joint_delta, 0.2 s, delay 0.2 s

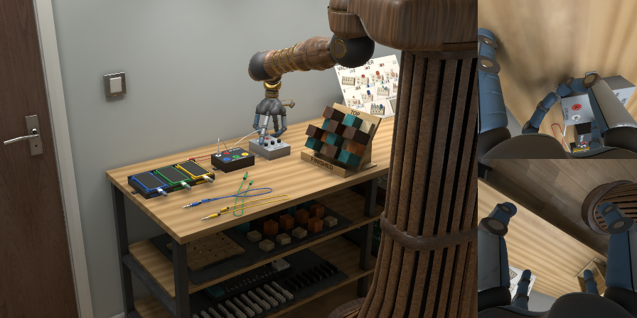R joints 101 83 -88 134 86 -96 -57, 411 -497 283, 0 0 -100, 0 100 0, 195, tips 0 -110 179, 109 0 179, 0 109 179, -109 0 179. L joints 18 72 -98 51 80 -81 86, 810 160 28, -11 10 -99, -64 -77 0, 5, tips 0 11 162, 137 0 165, 1 -13 163, -136 0 165. Torso joints 405. Base. Camera -1331 1165 938, 85 -34 -39, -38 -93 -1

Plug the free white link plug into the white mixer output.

Rt500500500i500500500m500500500r500500500 L502497500502498502500497t500499500i499500500m499503498r499500500 B500500500
